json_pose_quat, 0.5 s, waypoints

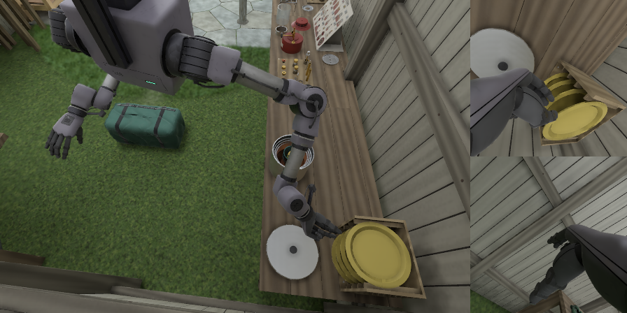R 285 -303 1094, 52 -19 -83, 84 26 47, 96, tips 15 -12 123, 26 106 124, 5 106 125, -16 106 122, -40 102 103. L 225 765 1031, 14 99 -10, 2 10 99, 18, tips 15 -30 124, 22 -63 125, 5 -63 125, -11 -40 66, -27 -38 60. Base. Camera 514 510 1867, -47 -19 -86, -35 94 -2
{"right": {"position": [0.285, -0.303, 1.094], "rotation": [0.275, 0.600, 0.746, 0.093], "gripper": 0.096, "thumb": [0.015, -0.012, 0.123], "index": [0.026, 0.106, 0.124], "middle": [0.005, 0.106, 0.125], "ring": [-0.016, 0.106, 0.122], "little": [-0.040, 0.102, 0.103]}, "left": {"position": [0.225, 0.765, 1.031], "rotation": [0.045, 0.052, 0.740, 0.668], "gripper": 0.018, "thumb": [0.015, -0.030, 0.124], "index": [0.022, -0.063, 0.125], "middle": [0.005, -0.063, 0.125], "ring": [-0.011, -0.040, 0.066], "little": [-0.027, -0.038, 0.060]}, "base": [0.000, 0.000, 0.000]}

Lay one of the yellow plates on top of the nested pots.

{"right": {"position": [0.284, -0.303, 1.094], "index": [0.026, 0.105, 0.124]}, "left": {"position": [0.230, 0.809, 1.032], "rotation": [0.046, 0.048, 0.742, 0.667], "thumb": [0.015, -0.031, 0.125], "index": [0.022, -0.064, 0.125]}}
